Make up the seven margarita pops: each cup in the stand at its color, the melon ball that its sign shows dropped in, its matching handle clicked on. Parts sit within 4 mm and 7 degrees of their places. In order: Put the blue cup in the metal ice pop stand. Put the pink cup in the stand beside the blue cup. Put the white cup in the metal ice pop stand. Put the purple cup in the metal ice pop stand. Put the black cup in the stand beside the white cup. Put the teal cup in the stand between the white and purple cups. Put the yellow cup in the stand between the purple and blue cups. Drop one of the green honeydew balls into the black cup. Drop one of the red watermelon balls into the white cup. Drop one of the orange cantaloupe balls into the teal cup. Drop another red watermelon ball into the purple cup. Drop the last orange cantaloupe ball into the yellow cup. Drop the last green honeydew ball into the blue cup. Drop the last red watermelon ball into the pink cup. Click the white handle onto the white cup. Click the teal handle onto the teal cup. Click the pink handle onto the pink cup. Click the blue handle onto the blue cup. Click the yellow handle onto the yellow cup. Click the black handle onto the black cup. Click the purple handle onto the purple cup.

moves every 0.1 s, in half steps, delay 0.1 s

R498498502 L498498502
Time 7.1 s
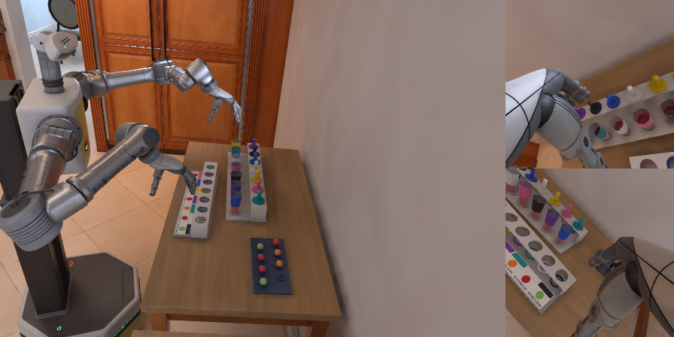C531 R451672488500600500595500531104t509490633i525612635m507613635r489613631e388643405 L484658602500600500405500469104t509510633i525388635m507387635r489387631e407632663

B500497498
B500489492
R496498497 B499479484
B499468475
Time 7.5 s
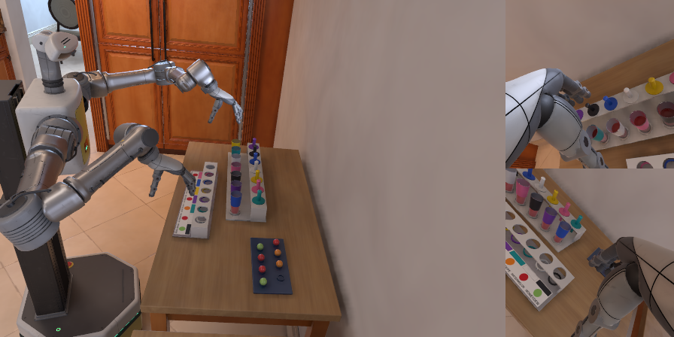C531 R451672484500600499595501530104t509490633i525612635m507613635r489613631e387643403 L485658598500600500405500470104t509510633i525388635m507387635r489387631e409632661

B498459468
B498451463
B497446459
B497442456
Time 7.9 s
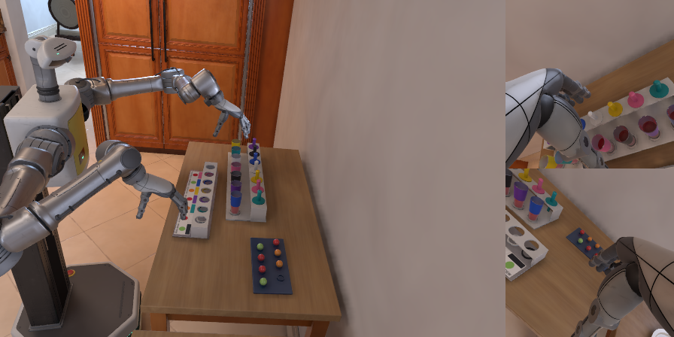C531 R449672457499600500598501522104t509490633i525612635m507613635r489613631e378643381 L493658568500600500402500478104t509510633i525388635m507387635r489387631e423632636

B497441454
B497441454
B497443456
B497447459
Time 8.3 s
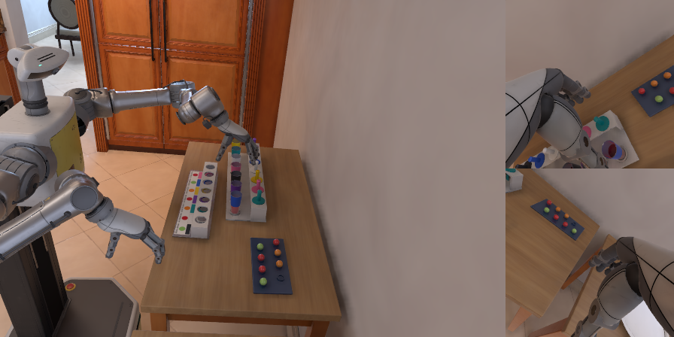C531 R440673411499600500600501507104t509490633i525612635m507613635r489613631e361643351 L501658513500600500400500493104t509510633i525388635m507387635r489387631e440632597

B497453464
B498461470
B499471477
B500482485
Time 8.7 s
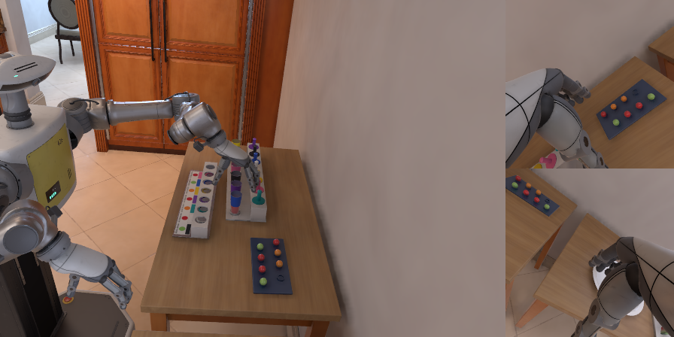C531 R430673381500600501600500496104t509490633i525612635m507613635r489613631e344643328 L501658477500600501400500504104t509510633i525388635m507387635r489387631e450632565

B500492494
hold
hold
hold
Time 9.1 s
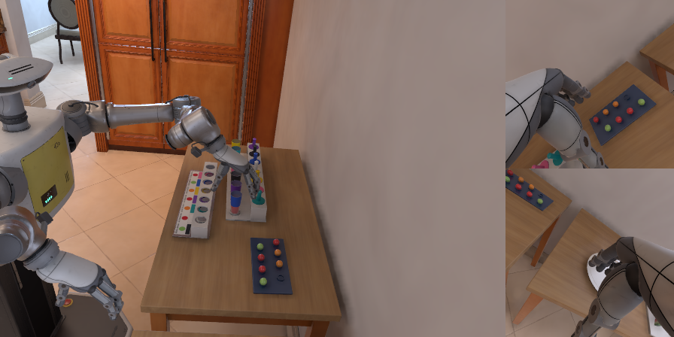C531 R429672377499600500600501495104t509490633i525612635m507613635r489613631e340642323 L501658472500600500400500505104t509510633i525388635m507387635r489387631e452632557

L495498495
hold
hold
hold
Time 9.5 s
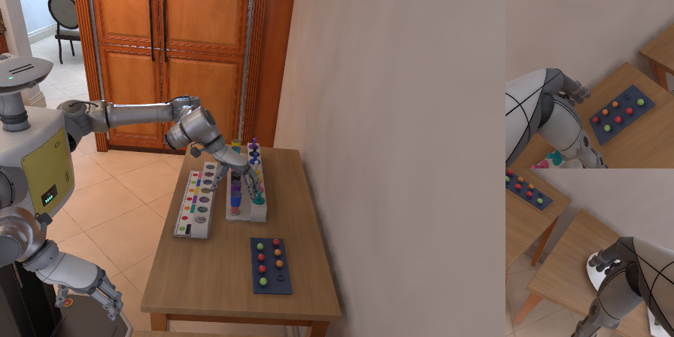C531 R428673376499600500600501495104t509490633i525612635m507613635r489613631e339643323 L501658471500600500400500505104t509510633i525388635m507387635r489387631e452632556

hold
hold
E501500
E516502
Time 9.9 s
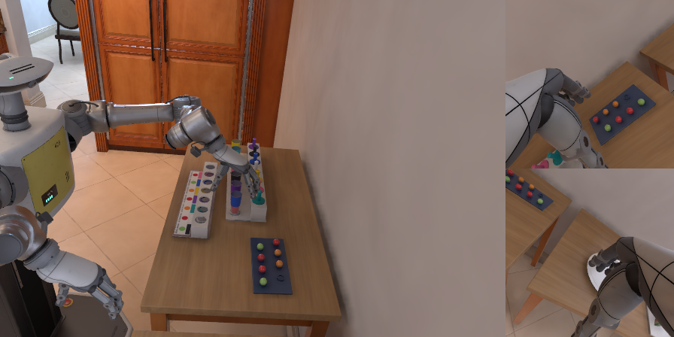C531 R429672377499600500600501495104t509490633i525612635m507613635r489613631e340643323 L501658472500600500400500505104t509510633i525388635m507387635r489387631e452632557

E545505
E578509
E604512
E612513
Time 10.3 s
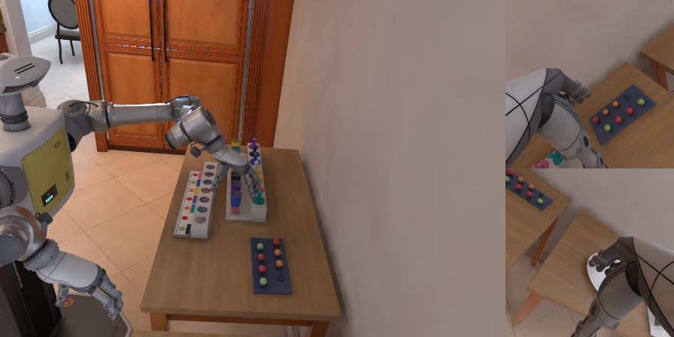C531 R429672377499600500600501495104t509490633i525612635m507613635r489613631e339643323 L501658471500600500400500505104t509510633i525388635m507387635r489387631e452632556

E601511
E571508
hold
hold
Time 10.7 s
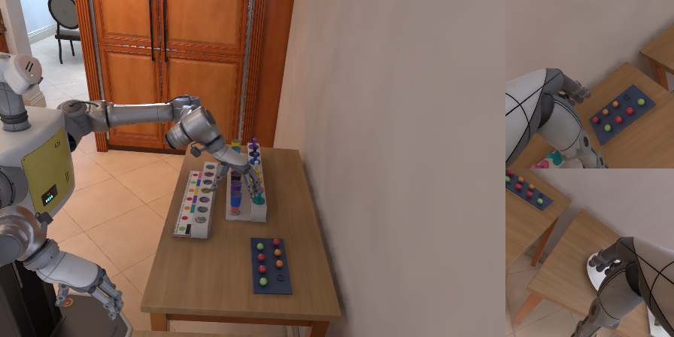C531 R429672377499600500600501495104t509490633i525612635m507613635r489613631e339643323 L501658471500600500400500505104t509510633i525388635m507387635r489387631e452632556

hold
hold
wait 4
Lr499511501
Lr499545493
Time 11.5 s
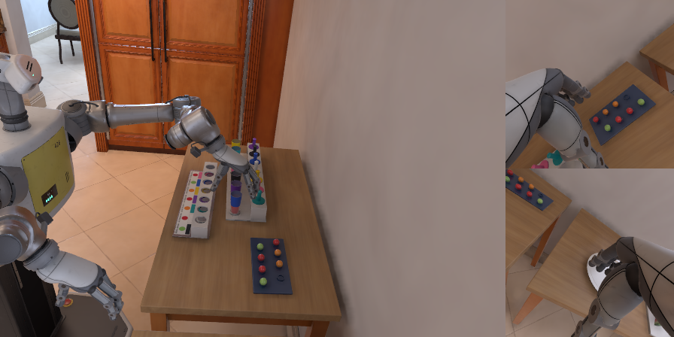C531 R429672377499600500600501495104t509490633i525612635m507613635r489613631e339643323 L501658471500600500400500505104t509510633i525388635m507387635r489387631e452632556

Li501500500r500563468
Lr501552444
Lr502522451
hold
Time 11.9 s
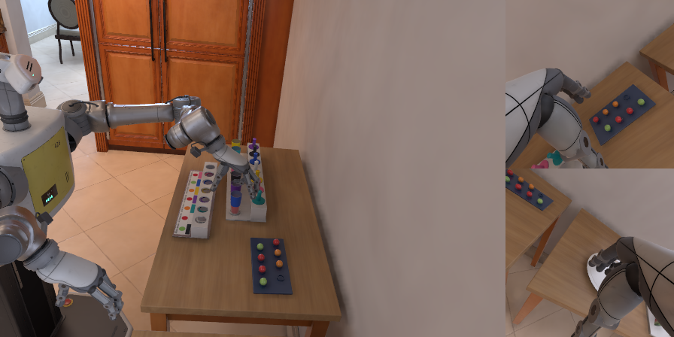C531 R429672377499600500600501495104t509490633i525612635m507613635r489613631e339643323 L501658471500600500400500505104t509510633i525388635m507387635r487446610e452632556

Lr500500492
Lt500498501i500501500r500500498
L497504512t501494501i500504501m500504500
L497512525t501491501i500507501m500507500
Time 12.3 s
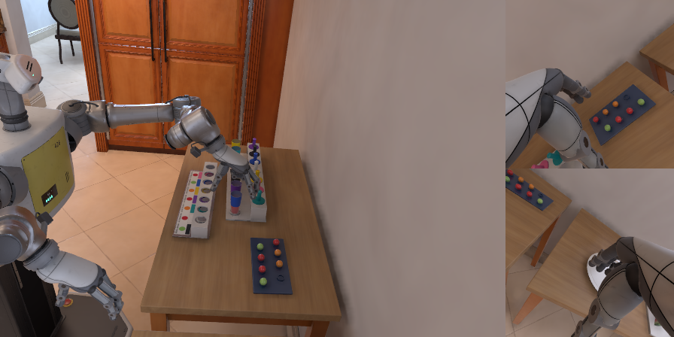C531 R429672377499600500600501495104t509490633i525612635m507613635r489613631e339643323 L501658471500600500400500505104t509510633i526388635m507387635r489457572e452632556

L499526546500498500500t502490500i500510500m500510500
L501540566500496500500i500510500m500510500
L502548580500496500500i500509499m500511500
L500552588500496500500t500498499i500509500m500511500
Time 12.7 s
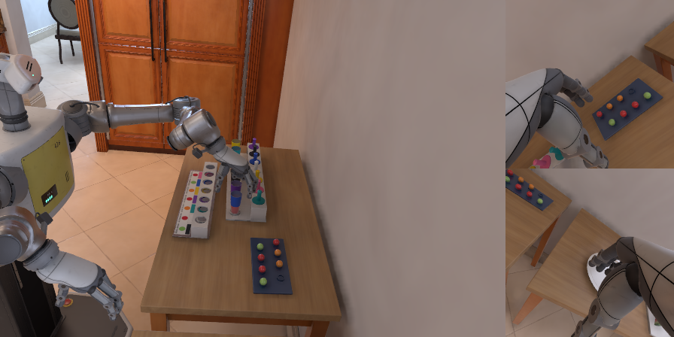C531 R429672377499600500600501495104t509490633i525612635m507613635r489613631e340643323 L501664480500600500400500504082t511498635i526400636m506398635r489457572e450636565

L502552589500496500500t501496500i500504500m500505500
L502554589500496500500t501495500i500503500m500503500e465528572
L502554589500494500500e463528569
L499554590t501496500e459528567
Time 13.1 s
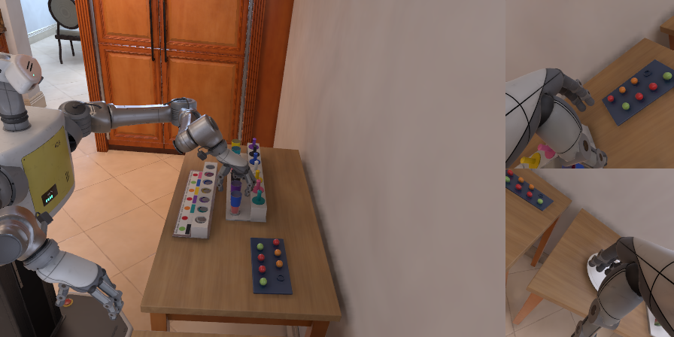C531 R429672377499600500600501495104t509490633i525612635m507613635r489613631e339643323 L502675499500600500400500501071t511494634i526407636m506407635r489457572e443644581

L501554590500496500500t500495500i500503500m500503500r500500499e455526565
L502554589500496500500t501486500i499508500m500508499r500500497e456522559
L501552586500496500500t500498500i500501500m500501500r501500500
L501550581500496500500t500503500i500497500m500497500r500500501
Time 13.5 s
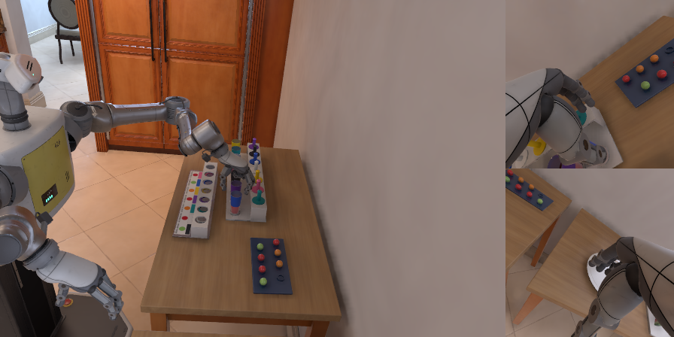C531 R429672377499600500600501495104t509490633i525612635m507613635r489613631e339643323 L502686515500600500400500498063t512489634i526410635m506410635r489457571e434649596

L501540566500496500500
L499528546
L499514526500498500500
L499504513
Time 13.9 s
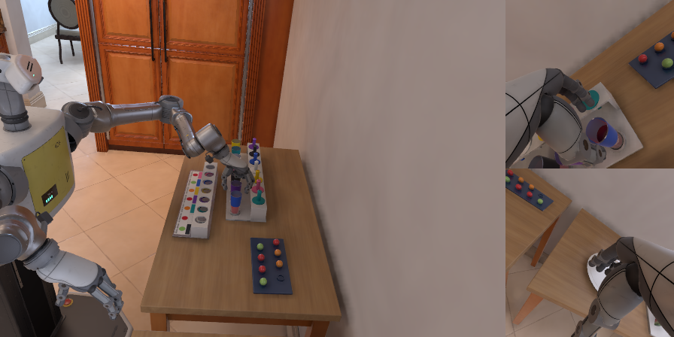C531 R429672377499600500600501495104t509490633i525612635m507613635r489613631e339643323 L503697532500600500400500495064t512489634i525409635m506409635r489457571e426652604

L498500504
hold
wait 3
L497496501
hold
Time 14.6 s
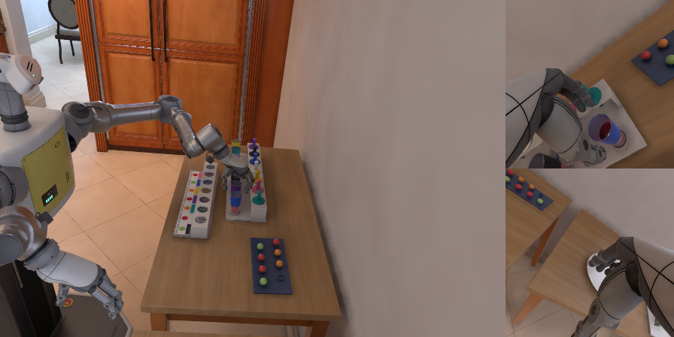C531 R429672377499600500600501495104t509490633i525612635m507613635r489613631e340643323 L503697533500600500400500495064t512489634i525409635m506409635r489457571e425653605

hold
L497502501t500499500
L499516502t501496500i500504500m500504500
L499532502t501495500i500505500m500505500
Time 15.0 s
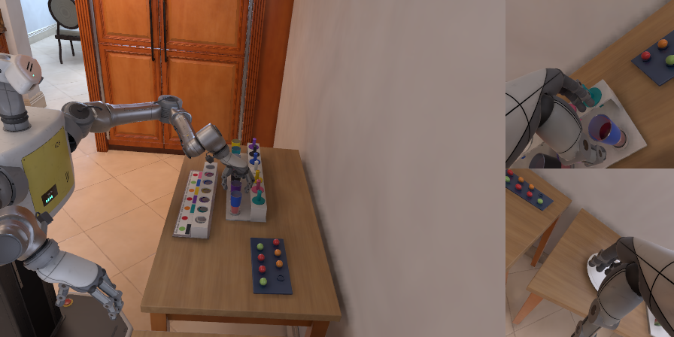C531 R429672377499600500600501495104t509490633i525612635m507613635r489613631e339643323 L503697533500600500400500495064t512489634i525409635m506409635r489457571e425653605

L500538500t501495500i500505500m500505500
L500536500t501496500i500505500m500505500
L497520501t501496500i500505500m500505500
Lt501496500i500505500m500505500
